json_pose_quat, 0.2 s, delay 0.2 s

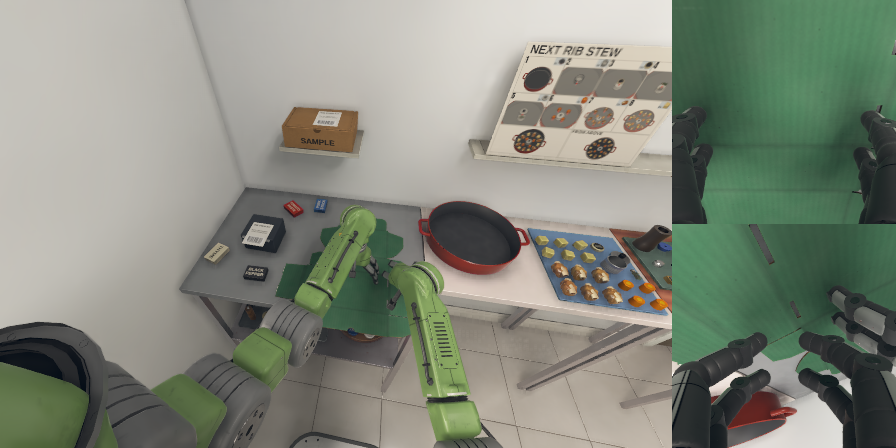R 584 -102 58, 58 4 -82, 33 90 27, 26, tips 19 -21 147, 18 21 147, -18 21 147, -18 -21 147. L 596 42 26, 4 0 -100, 0 100 0, 126, tips 18 73 147, 18 -74 147, -18 -74 147, -18 74 147. Base. Camera 113 14 759, 68 12 -72, 18 -98 0
{"right": {"position": [0.584, -0.102, 0.058], "rotation": [0.291, 0.202, 0.931, 0.084], "gripper": 0.026, "thumb": [0.019, -0.021, 0.147], "index": [0.018, 0.021, 0.147], "middle": [-0.018, 0.021, 0.147], "ring": [-0.018, -0.021, 0.147]}, "left": {"position": [0.596, 0.042, 0.026], "rotation": [0.022, 0.000, 1.000, -0.001], "gripper": 0.126, "thumb": [0.018, 0.073, 0.147], "index": [0.018, -0.074, 0.147], "middle": [-0.018, -0.074, 0.147], "ring": [-0.018, 0.074, 0.147]}, "base": [0.000, 0.000, 0.000]}

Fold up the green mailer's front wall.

{"right": {"position": [0.529, -0.094, 0.059], "rotation": [0.289, 0.319, 0.888, 0.158], "thumb": [0.019, -0.022, 0.147]}, "left": {"position": [0.589, 0.040, 0.022], "rotation": [0.000, 0.000, 1.000, -0.001]}}
